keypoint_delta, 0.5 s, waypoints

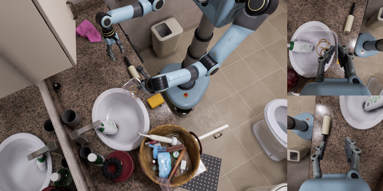R -163 1048 684, 20 94 -29, -76 -4 -65, 58. L -28 1038 482, -38 85 35, 76 7 65, 3. Camera 1234, -1 93 38, 100 1 0

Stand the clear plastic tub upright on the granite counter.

R507496462490488448496497507 L446543587541499521541501539
